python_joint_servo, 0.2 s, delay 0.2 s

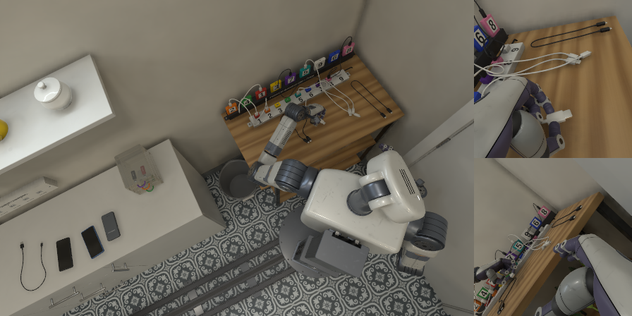R joints -14 16 -6 95 116 -49 -15, 417 -86 841, -3 100 2, 100 3 1, 96, tips 15 -12 123, 21 106 124, 4 106 125, -13 107 122, -28 104 102. L joints 2 27 0 112 49 -73 5, 486 228 847, -7 -36 -93, -97 23 -2, 3, tips 18 -33 106, 18 -60 107, 6 -44 67, -9 -40 60, -21 -39 55. Torso joints 722. Base. Camera -201 157 2256, 23 25 -94, 42 -90 -13
right.servo_j([-0.244, 0.279, -0.100, 1.657, 2.018, -0.860, -0.270])
right.gripper.move(0.096)
right.move_thumb(0.015, -0.012, 0.123)
right.move_index(0.021, 0.106, 0.124)
right.move_middle(0.004, 0.106, 0.125)
right.move_ring(-0.013, 0.107, 0.122)
right.move_little(-0.028, 0.104, 0.102)
left.servo_j([0.033, 0.470, 0.008, 1.950, 0.863, -1.281, 0.080])
left.gripper.move(0.003)
left.move_thumb(0.018, -0.033, 0.106)
left.move_index(0.018, -0.060, 0.107)
left.move_middle(0.006, -0.044, 0.067)
left.move_ring(-0.009, -0.040, 0.060)
left.move_little(-0.021, -0.039, 0.055)
torso.move(0.722)
base.move(0.000, 0.000, 0.000)

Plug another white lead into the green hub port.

right.servo_j([-0.245, 0.278, -0.100, 1.656, 2.018, -0.861, -0.272])
left.servo_j([0.035, 0.623, -0.016, 2.110, 0.688, -1.260, -0.087])
left.gripper.move(0.000)
left.move_thumb(0.018, -0.038, 0.104)
left.move_index(0.019, -0.053, 0.104)
left.move_middle(0.007, -0.045, 0.064)
left.move_ring(-0.009, -0.041, 0.057)
left.move_little(-0.021, -0.040, 0.052)
